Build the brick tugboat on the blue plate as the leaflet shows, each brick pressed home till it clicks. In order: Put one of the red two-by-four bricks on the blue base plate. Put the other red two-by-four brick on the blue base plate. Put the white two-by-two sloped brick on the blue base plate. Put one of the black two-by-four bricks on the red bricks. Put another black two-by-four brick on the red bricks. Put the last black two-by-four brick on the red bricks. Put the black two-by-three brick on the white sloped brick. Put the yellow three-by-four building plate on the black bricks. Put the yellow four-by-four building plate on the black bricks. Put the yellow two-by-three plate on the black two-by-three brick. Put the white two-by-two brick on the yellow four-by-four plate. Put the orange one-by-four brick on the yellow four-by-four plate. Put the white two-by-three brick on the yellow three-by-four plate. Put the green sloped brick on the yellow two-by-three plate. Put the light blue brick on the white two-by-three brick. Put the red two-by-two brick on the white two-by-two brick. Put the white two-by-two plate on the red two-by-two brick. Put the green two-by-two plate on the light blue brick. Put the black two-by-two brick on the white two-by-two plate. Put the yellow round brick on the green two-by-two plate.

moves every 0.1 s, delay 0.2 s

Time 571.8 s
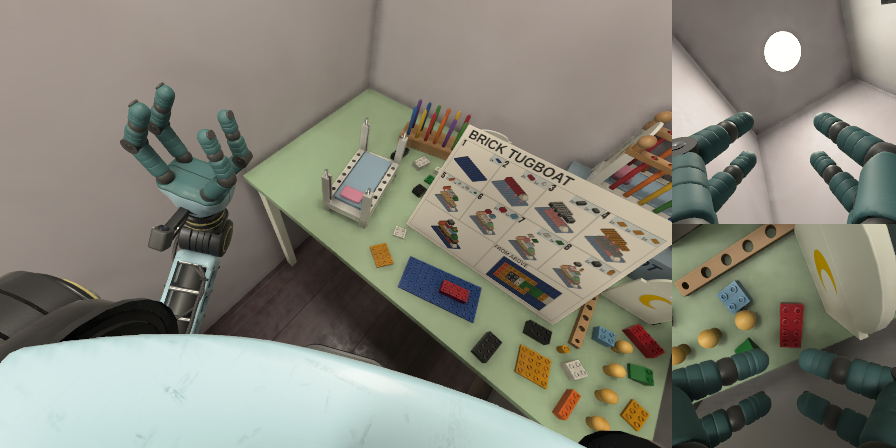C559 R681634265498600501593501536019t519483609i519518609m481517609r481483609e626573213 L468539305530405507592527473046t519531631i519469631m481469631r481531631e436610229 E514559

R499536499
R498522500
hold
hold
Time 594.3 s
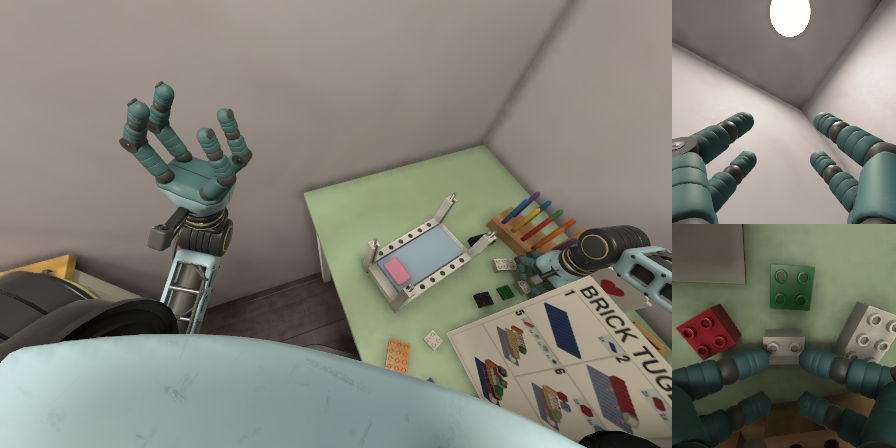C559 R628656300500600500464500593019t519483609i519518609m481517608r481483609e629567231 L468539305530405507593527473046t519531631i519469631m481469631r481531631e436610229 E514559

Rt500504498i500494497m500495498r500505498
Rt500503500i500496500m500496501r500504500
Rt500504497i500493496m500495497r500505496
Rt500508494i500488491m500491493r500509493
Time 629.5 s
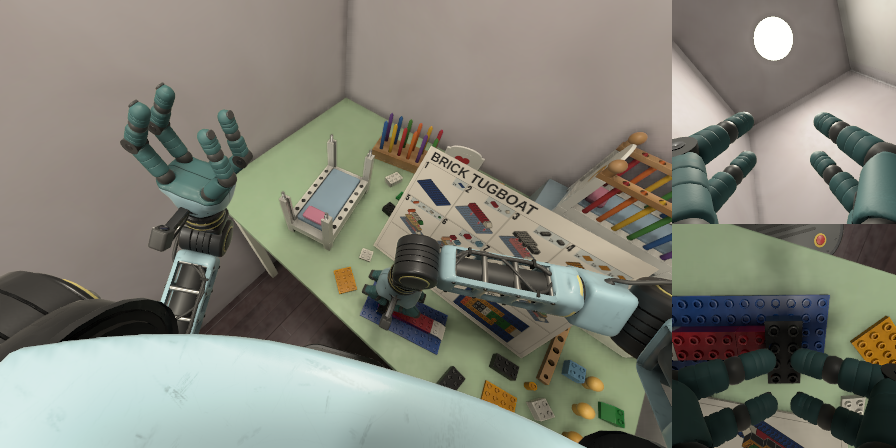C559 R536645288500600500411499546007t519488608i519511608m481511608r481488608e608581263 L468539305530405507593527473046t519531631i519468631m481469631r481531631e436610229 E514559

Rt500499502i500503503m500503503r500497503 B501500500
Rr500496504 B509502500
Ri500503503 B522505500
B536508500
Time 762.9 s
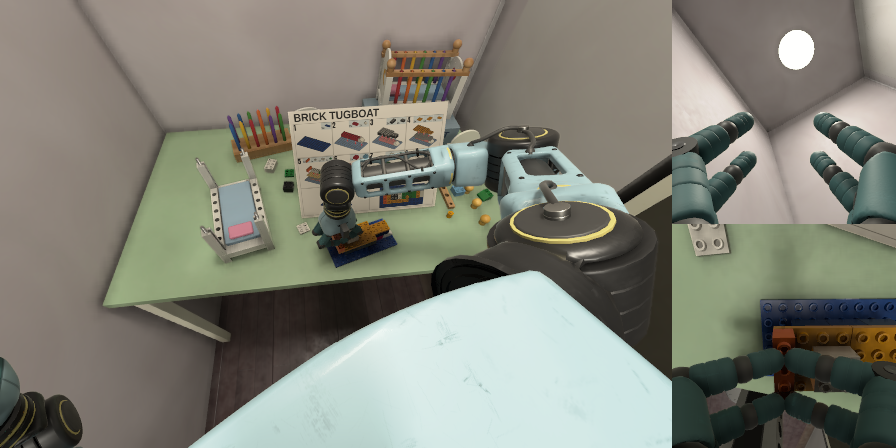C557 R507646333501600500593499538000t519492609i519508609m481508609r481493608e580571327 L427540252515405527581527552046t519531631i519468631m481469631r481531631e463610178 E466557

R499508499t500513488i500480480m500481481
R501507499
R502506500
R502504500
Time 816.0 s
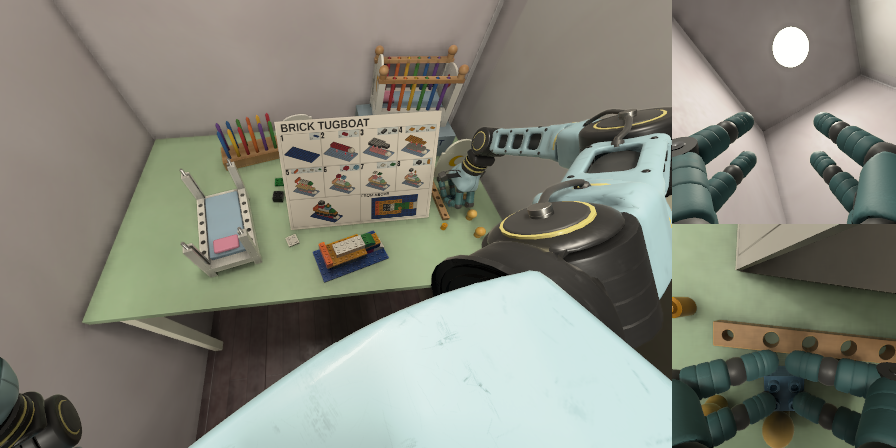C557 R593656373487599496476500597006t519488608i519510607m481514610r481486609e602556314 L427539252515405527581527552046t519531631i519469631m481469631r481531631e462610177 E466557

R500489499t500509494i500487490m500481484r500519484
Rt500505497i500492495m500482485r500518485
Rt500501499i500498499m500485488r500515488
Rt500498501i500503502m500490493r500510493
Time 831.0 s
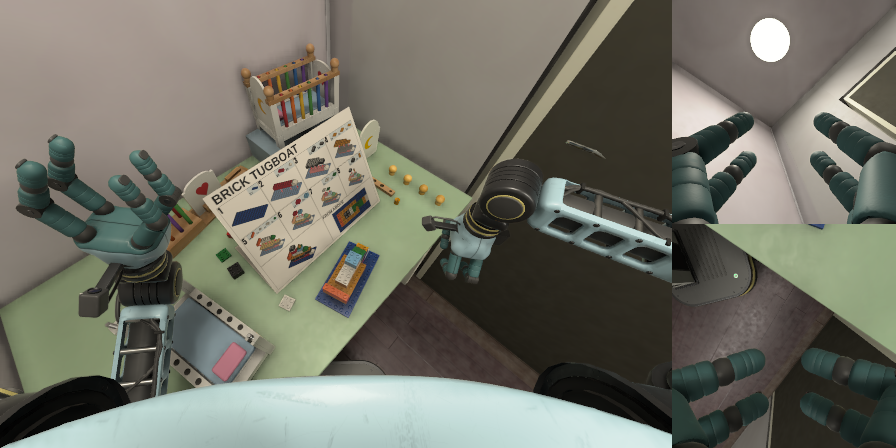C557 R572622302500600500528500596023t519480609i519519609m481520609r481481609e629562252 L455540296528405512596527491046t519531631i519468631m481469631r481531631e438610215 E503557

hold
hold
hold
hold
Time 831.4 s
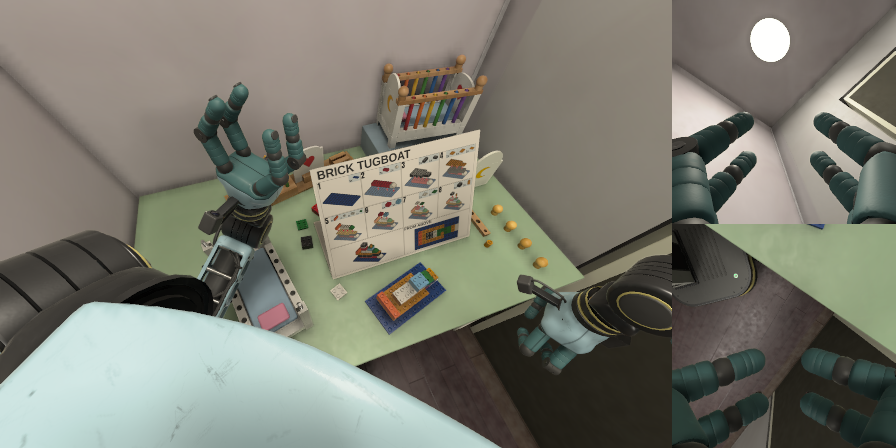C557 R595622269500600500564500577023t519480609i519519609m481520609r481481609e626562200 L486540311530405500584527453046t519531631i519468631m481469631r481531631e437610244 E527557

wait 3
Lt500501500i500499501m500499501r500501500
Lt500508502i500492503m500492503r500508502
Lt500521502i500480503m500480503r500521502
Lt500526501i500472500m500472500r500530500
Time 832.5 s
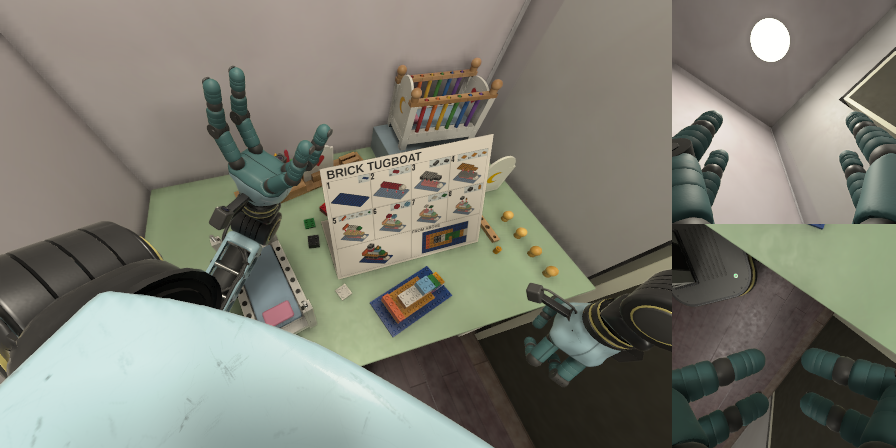C557 R596622267500600500566500575023t519480609i519519609m481520609r481481609e626562197 L488540311530405499583527451104t519560633i519440632m481440632r481561633e437610245 E529557

hold
R500506507505500498500t500495501i500506501m500505501r500494501 L509503491506502506500t500490500i500509500m500509500r500491500
R500511514510499497500 L519505482513504513500t500488500i500512500m500512500r500488500
R499515523515499496500t500496500i500505500 L528510473521506520500t500489499
R497516529519498496500 L532515467526507524500t500490499i500510499m500510499r500490499
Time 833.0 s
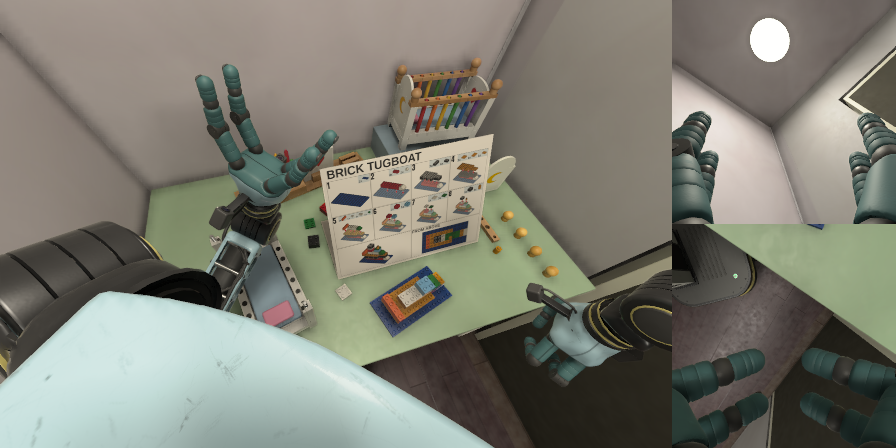C557 R596622267500600501566499575025t519479609i519520609m481520609r481480609e626562197 L488540311531405498582528451112t519564632i519436632m481436632r481564632e437610246 E529557

R493514535523497496500r500499500 L534523463531508527500t500489498i500510499m500510499r500490499e469493540
R488511540527496497500m500501500 L533531460534510529500t500487492i500511497m500511497r500489498
R482505545531495499500 L529540460538511530500t500485485i500512489m500512489r500489490
R477498548534494501500 L524548462541512531500t500484484i500516484m500516484r500485485
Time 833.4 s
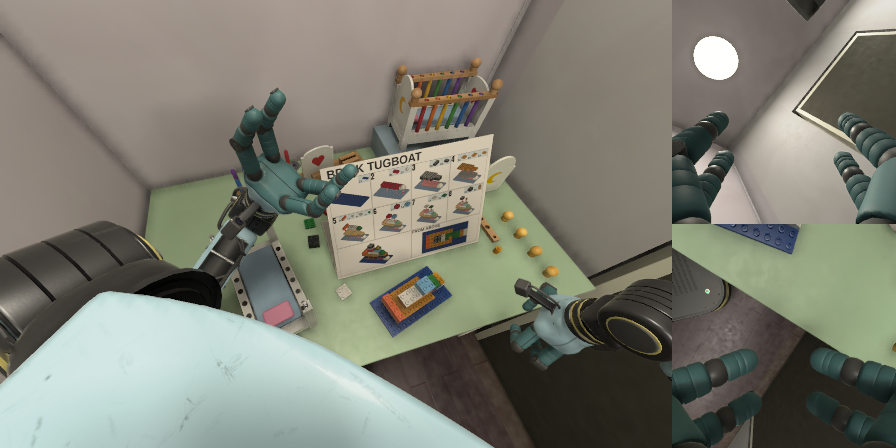C557 R595627276504598520565482574034t519475609i519525609m481524610r481475610e625564197 L499544300552419472569559457082t519548630i519450631m481450631r481550631e428609256 E529557

R470488549537492503500 L516555467544513531500t500488487i500515484m500515484r500485483e473478556
R464478549540491506500 L509560474545514530500t500491492i500512488m500512488r500488487e477475556
R459465546543490509500 L500564484546514530500t500492496i500509492m500509492r500491491e481472555
R456454543545490511500 L493565494547514529500t500491498i500508495m500508495r500492495e484468554
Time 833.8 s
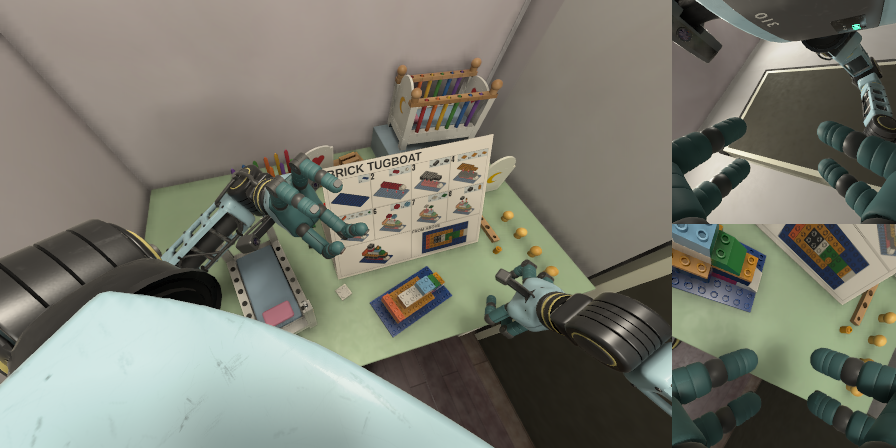C557 R589627292503585553560457567034t519475609i519525609m481525610r481475610e624569197 L508559287566459437540590483045t519529613i519468618m481468618r481533619e418604272 E529557

R456441535547490513500 L485562507547513528500t500498499i500508497m500508497r500491497e487466550
R458431527548490514500 L479558517546513527500t500498499i500501499m500501499r500498499
R463422516548489515500 L474551528544512525500t500491496i500508494m500508494r500491494
R469417505548489516500 L471543536543511524500t500498499i500504498m500504498r500496498
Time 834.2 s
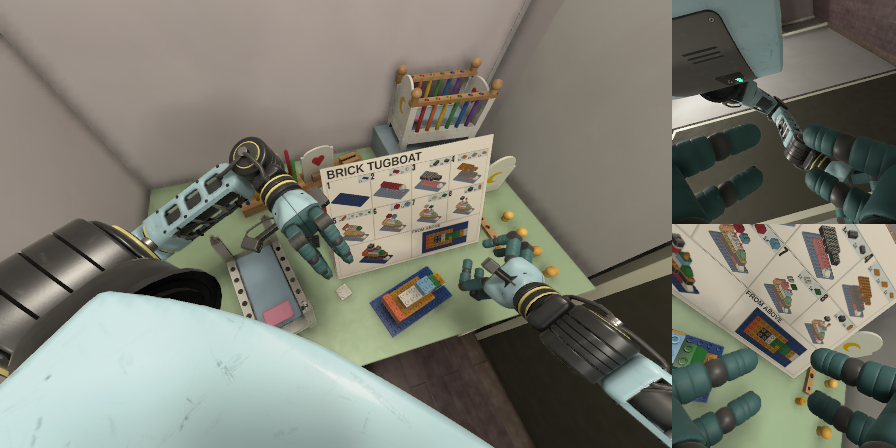C557 R576612308489551586560435546034t519475609i519525609m481525610r481475610e621574197 L507581283558518421510595529026t519520609i519478610m481478610r481523610e413595289 E529557

R479416492548490515500 L468534543540510522500t500494496i500512493m500512493r500488493
R490419481547492513500 L467525547538509520500t500500501i500501501m500501501r500499501e493463526
R502426469545494511500 L467516548535508518500t500502502i500498503m500498503r500502503e491461521
R510433460543496509500 L468509548532507517500e492463517
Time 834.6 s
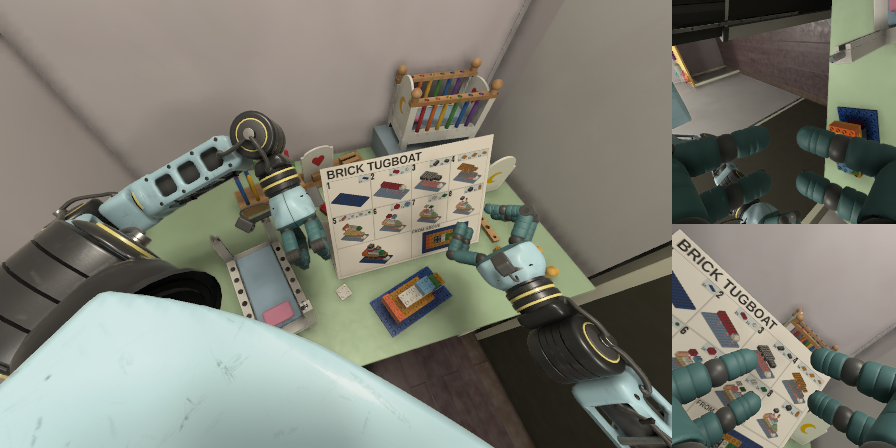C557 R564584312473497596569430518034t519475609i519525609m481525610r481475610e611589190 L498597294537567436493571570015t519516607i519485606m481485606r481515606e410583301 E529557

R514442452541496507500 L471502546529505515500e491462513
R516450446539497505500 L473497544526504513500e492466509
R516460442537497502500 L476493540523504511500
R515468441534498500500 L479491535521504509500
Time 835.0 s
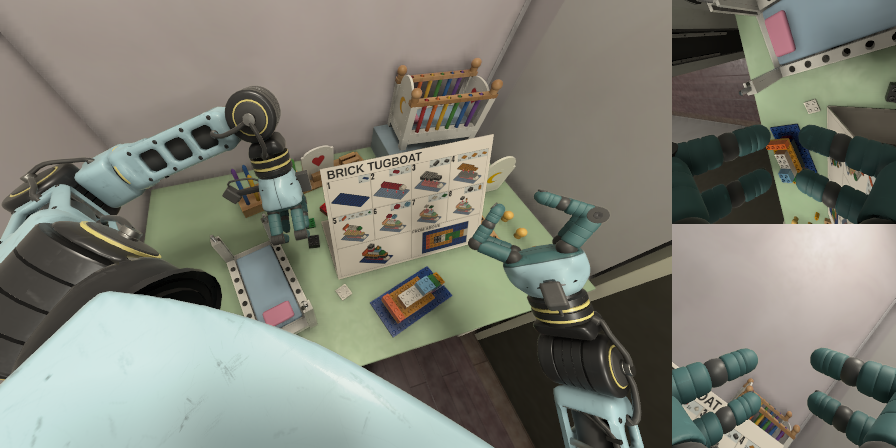C557 R565560301469451582576436490034t519475609i519525609m481525610r481475610e580608183 L487602310517592464490539592018t519517609i519483609m481483609r481517609e408571307 E529557

R512477442530499499500 L483490530518504507500e496482502
R510484445526499498500 L486489526515503506500e496481502
R508491451522499497500 L488490521512503505500
R506495458519499496500 L491491517510502504500
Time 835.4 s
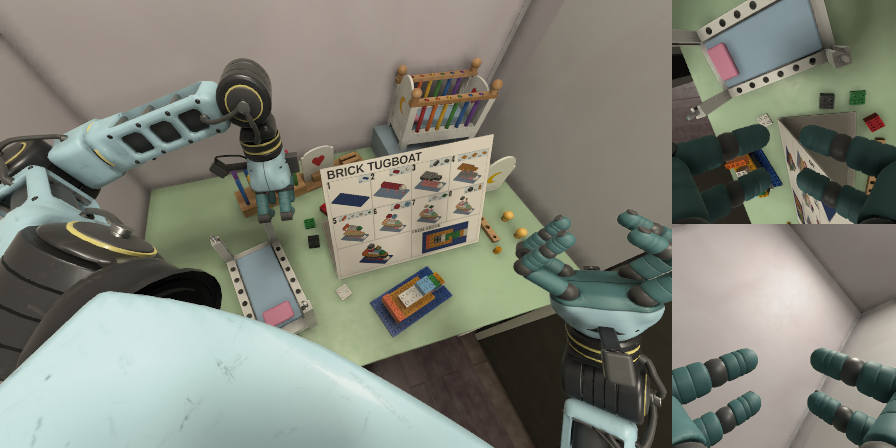C557 R569548282467425557577444470034t519475609i519525609m481525610r481475610e563610181 L479599324506599487491514599019t519517609i519483609m481483609r481517609e406563309 E529557

R504498471 L494494511507502503500
hold
hold
R500501497502500500500
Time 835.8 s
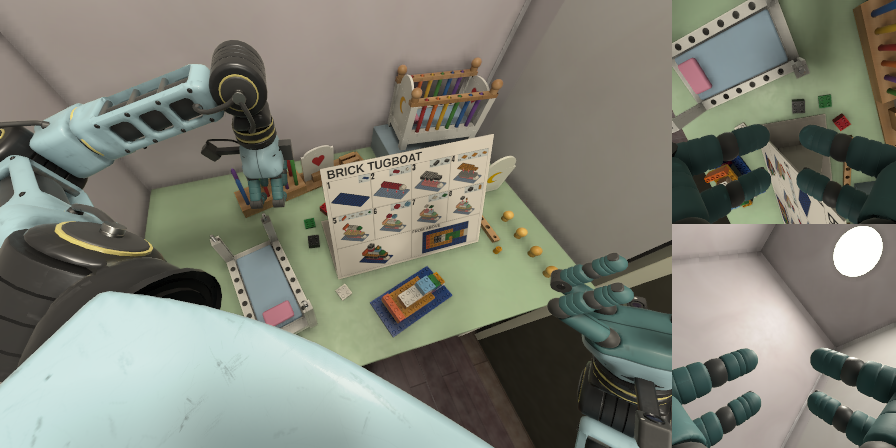C557 R571545267463416540575448459034t519475609i519525609m481525610r481475610e558609179 L476595331500600499494501600019t519517609i519483609m481483609r481517609e405559309 E529557

R500501499
R500501499
hold
hold
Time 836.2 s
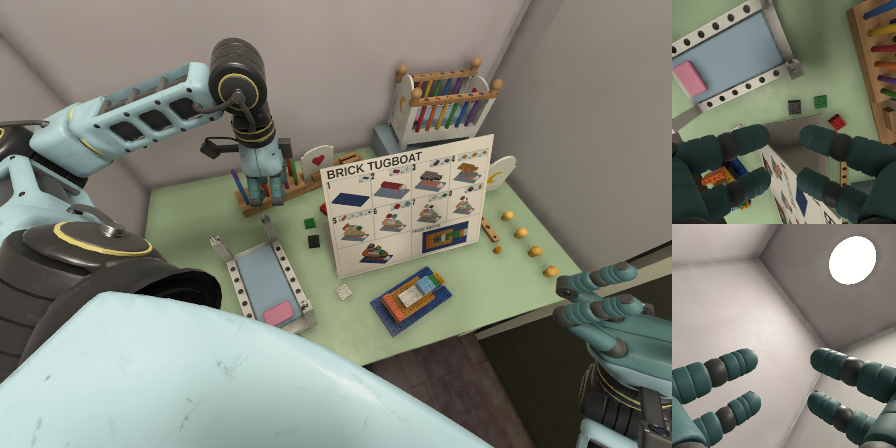C557 R571545266463415538575449458034t519475609i519525609m481525610r481475610e558609179 L476595331500600500494500600019t519517609i519483609m481483609r481517609e405559309 E529557

hold
R501501498 L501501499
hold
L501501500
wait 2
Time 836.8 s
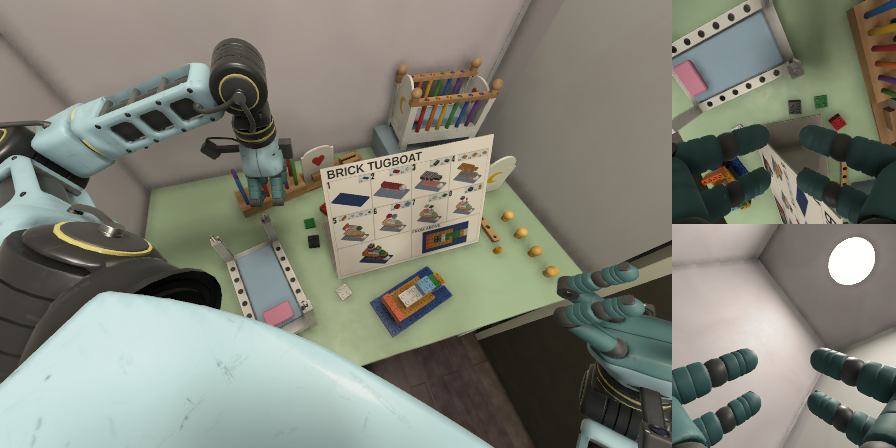C557 R571545266463415538575449458034t519475609i519525609m481525610r481475610e558609179 L476595331500600500494500600019t519517609i519483609m481483609r481517609e405559309 E529557

hold
L502490502500498500500e505500505
L505480507500496499500e510502510
L513476520500489499500e521506520
L522481533500483499500e531509527
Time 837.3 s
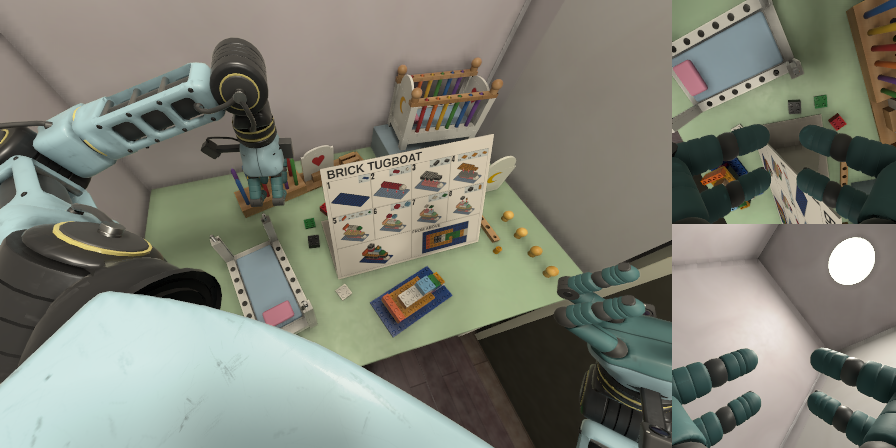C557 R571545266463415538575449458034t519475609i519525609m481525610r481475610e558609179 L476595331500600500494500600019t519517609i519483609m481483609r481517609e406559310 E529557

L532489549501474498500e542506533
L541496561501468498500e547498535
L545505567502464498500e548490533
L545513568502464498500e548487529
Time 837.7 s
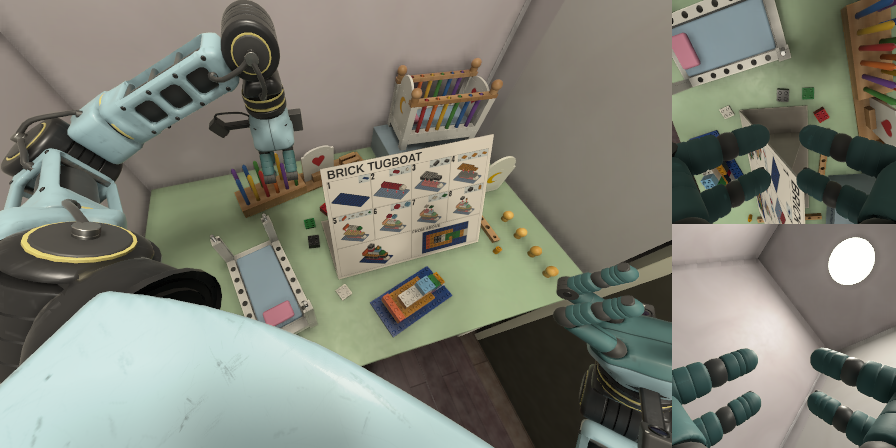C557 R571545266463415538575449458034t519475609i519525609m481525610r481475610e558609179 L482588340501600499477501597019t519517609i519483609m481483609r481517609e414562317 E529557

L539524561503468498500e544494522
R500501499 L532534551503473498500
L522545535503482499500
L513553521503489499500
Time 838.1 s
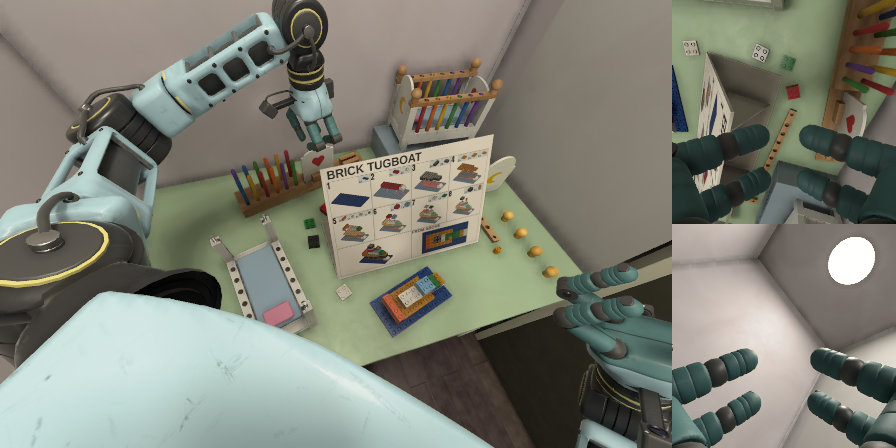C557 R571545266464415538575449458034t519475609i519525609m481525610r481475610e557609179 L496591362503600500442502581019t519517609i519483609m481483609r481517609e430559327 E529557

L506556509
L502556503
L500555500
L499554499
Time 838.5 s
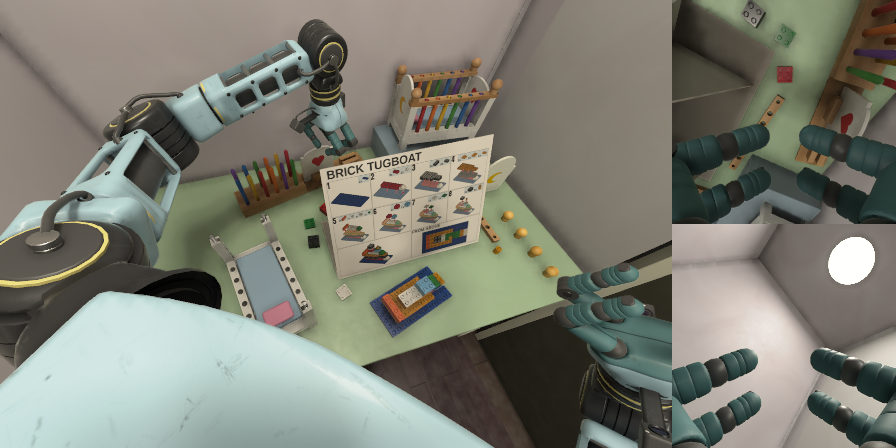C557 R571545266463415538575449458034t519475609i519525609m481525610r481475610e557609179 L502606371503600502429501570019t519517609i519483609m481483609r481517609e437563329 E529557

L499554499
L499551499
L499537499
hold
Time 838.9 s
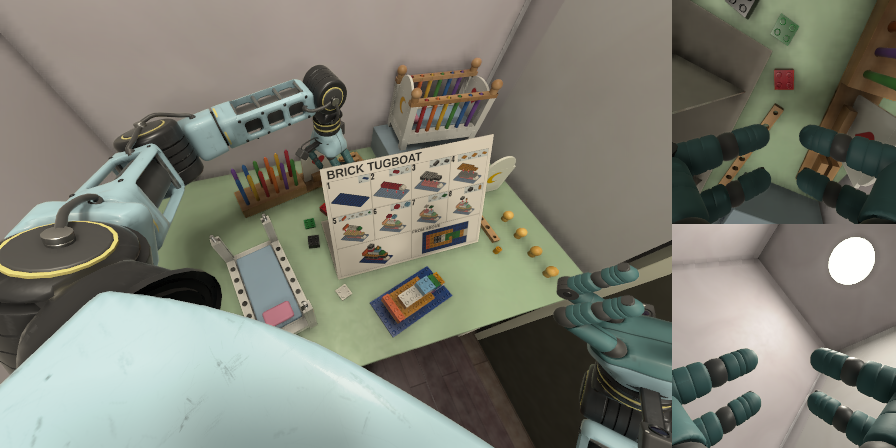C557 R571545266463415538575449458034t519475609i519525609m481525610r481475610e558609179 L502624371504600503429500570019t519517609i519483609m481483609r481517609e437569327 E529557

hold
hold
hold
hold
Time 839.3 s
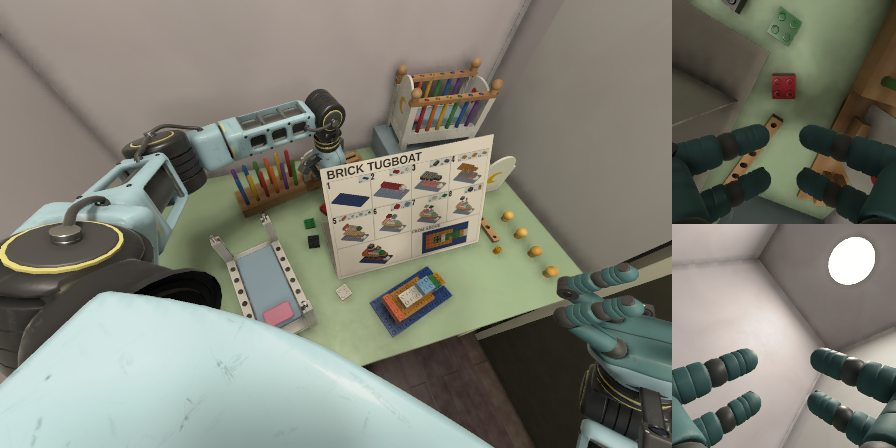C557 R571545266463415538575449458034t519475609i519525609m481525610r481475610e558609179 L502633371504600503429500570019t519517609i519483609m481483609r481517609e438572326 E529557

hold
L500517499
L500534499
L500547499
L500550499
L500545499
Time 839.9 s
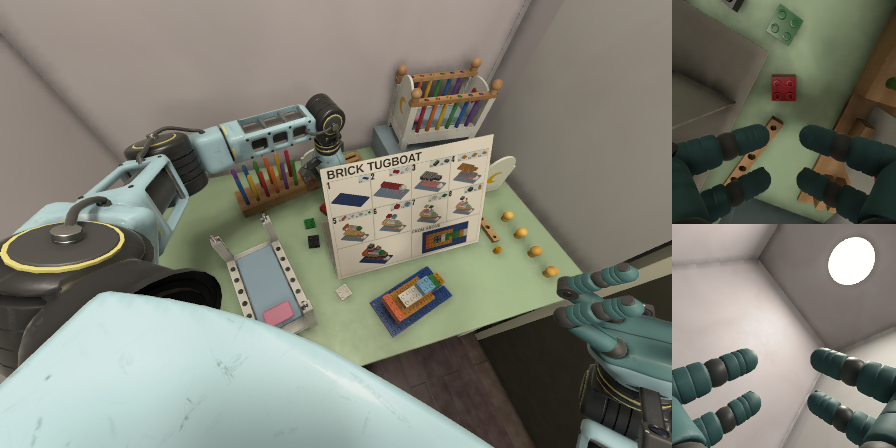C557 R571545266463415538575449458034t519475609i519525609m481525610r481475610e558609179 L502637371504600503429500570019t519517609i519483609m481483609r481517609e438574326 E529557

L500536499
L500523499
hold
hold
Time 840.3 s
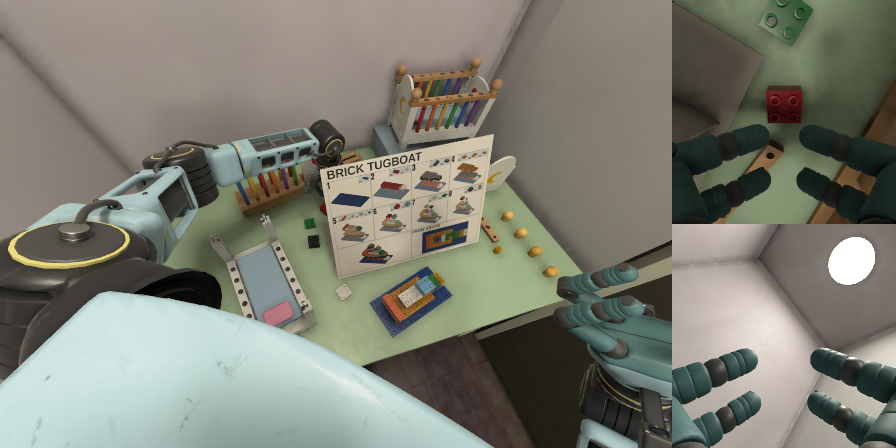C557 R571545266463415538575449458034t519475609i519525609m481525610r481475610e558609179 L502652371504600503429501570019t519517609i519483609m481483609r481517609e442579324 E529557

L500502499
hold
hold
L499506499500499500500
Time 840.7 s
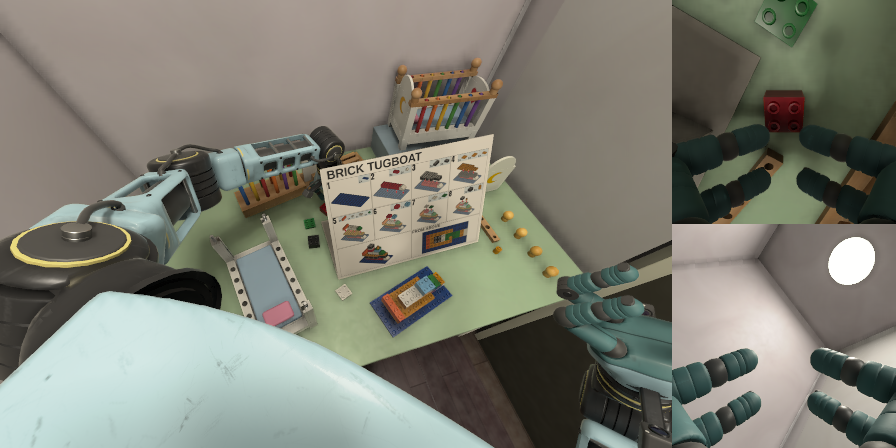C557 R571545266463415538575449458034t519475609i519525609m481525610r481475610e558609179 L502655371504600503429500570019t519517609i519483609m481483609r481517609e443580323 E529557

L499510498
L499512498
L500510499500499500500
L500508499
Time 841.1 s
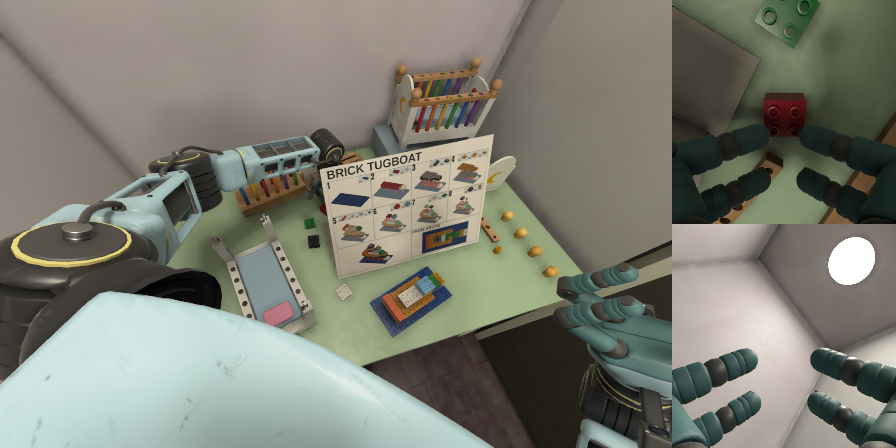C557 R571545266463415538575449458034t519475609i519525609m481525610r481475610e558609179 L502656371504600503428500570019t519517609i519483609m481483609r481517609e443580323 E529557

L500506500
hold
hold
hold
